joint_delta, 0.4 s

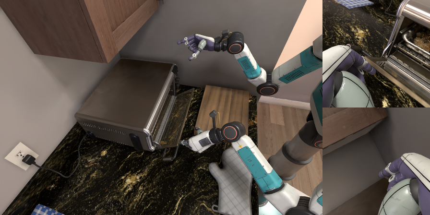R joints 23 10 -6 124 5 -62 78, 596 -149 370, 72 62 -32, 69 -69 21, 65, tips 15 -10 122, 16 103 119, 6 36 87, -9 31 79, -18 32 71. L joints 10 30 -33 120 -7 -74 118, 508 137 102, 55 -49 -67, -56 -82 15, 59, tips 15 10 122, 16 -92 121, 6 -36 87, -9 -31 78, -18 -32 70. Torso joints 572. Camera 421 559 792, 29 -61 -74, -94 -33 -9

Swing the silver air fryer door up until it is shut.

R500499499499501502499500t500500500i500500500m500500500r500500499l501500500 L499501501501501501499501t500500500i502498499m500500500r500500500l501500500
